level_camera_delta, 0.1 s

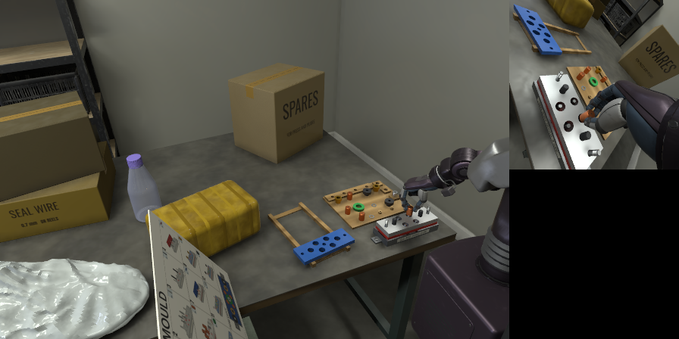R 408 668 838, -2 100 1, -77 -3 64, 8, tips 12 29 104, 20 51 106, 5 49 105, -9 36 47, -18 35 42. Base. Camera 741, -4 52 85, 100 7 0

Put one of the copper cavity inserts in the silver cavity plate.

R500504501501500500492t503517494i498487495m500494497r500500500l500500500 B500500500
